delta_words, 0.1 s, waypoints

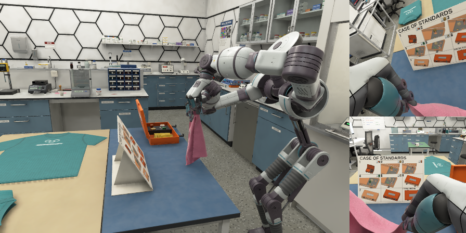R 119 391 1296, -8 85 -52, -100 -6 5, 0, tips 19 53 153, 26 66 156, 9 55 79. L 124 298 1135, 19 98 11, 72 -21 66, 0, tips 13 -60 150, 32 -56 153, 9 -56 79. Base. Camera 1445, 1 28 96, 100 -3 0

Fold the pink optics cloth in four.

R right 18 up 8 away 7 tipaway 7 ccw 6 tipright 3t504518493i502480492m500500500 L right 21 down 6 near 1 tipaway 1 cw 6 tipright 1t509490496i497511494m500500500 B500500500
